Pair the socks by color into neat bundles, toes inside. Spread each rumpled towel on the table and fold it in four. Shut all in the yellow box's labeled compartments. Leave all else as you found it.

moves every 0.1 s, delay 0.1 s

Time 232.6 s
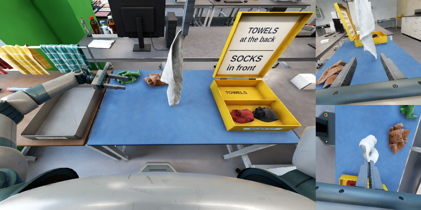C555 R523550369500600500500500600005e590495317 L448617369598518500500500400070e354586290 E500554

hold
hold
hold
hold
hold
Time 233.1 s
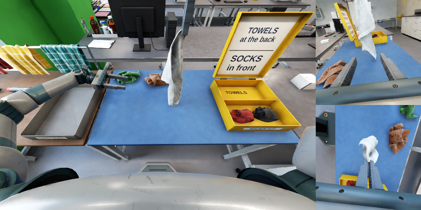C555 R523550369500600500500500600005e590495317 L448617369598518500500500400070e354586290 E500554

hold
hold
hold
hold
hold
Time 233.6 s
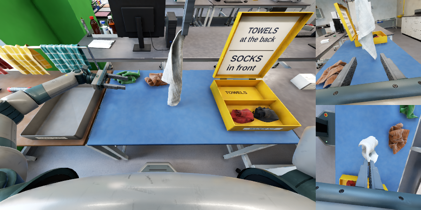C555 R523550369500600500500500600005e590495317 L448617369598518500500500400070e354586290 E500554

hold
hold
hold
hold
hold
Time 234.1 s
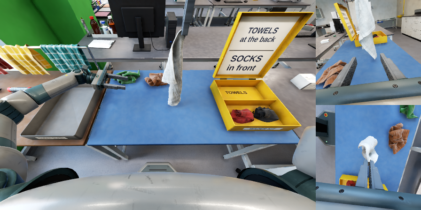C555 R523550369500600500500500600005e590495317 L448617369598518500500500400070e354586290 E500554

hold
hold
hold
hold
hold
